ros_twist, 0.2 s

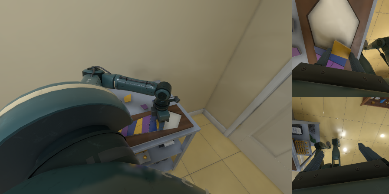R 320 -266 296, 0 0 -100, 0 -100 0, 110. L 343 283 45, 0 0 -100, -46 -89 0, 57. Base. Head 52 40. Camera 82 67 502, 48 60 -64, 78 -62 0

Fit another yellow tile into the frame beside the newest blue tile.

right_twist: {linear: {x: 0.000, y: 0.000, z: 0.000}, angular: {x: 0.00, y: 0.00, z: 0.00}}
right_gripper: {position: 0.110}
left_twist: {linear: {x: 0.000, y: 0.001, z: -0.023}, angular: {x: 0.00, y: 0.00, z: 0.00}}
left_gripper: {position: 0.047}
cmd_vel: {linear: {x: 0.000, y: 0.000}, angular: {z: 0.00}}
head: {pan: 0.00, tilt: 0.00}
